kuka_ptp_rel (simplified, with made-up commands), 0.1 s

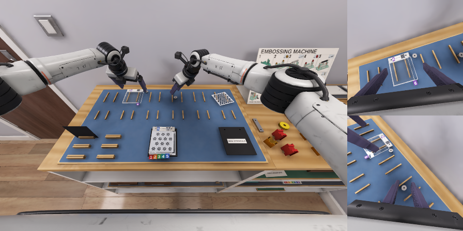R joints 85 7 -95 43 -83 53 -12, 701 -10 925, 35 36 -87, 71 -70 -1, 40. L joints 89 31 -96 65 -104 63 30, 698 231 945, 45 0 -89, -14 -99 -7, 125. Torso joints 389. Base. Head 0 50. Camera 147 0 1354, 64 0 -77, 0 -100 0

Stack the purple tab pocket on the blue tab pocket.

R: PTP_REL {A1 0.01, A2 0.04, A3 -0.01, A4 0.06, A5 -0.01, A6 -0.01, A7 0.03}
L: PTP_REL {A1 -0.65, A2 -0.58, A3 0.43, A4 -2.32, A5 0.05, A6 -1.20, A7 0.59}
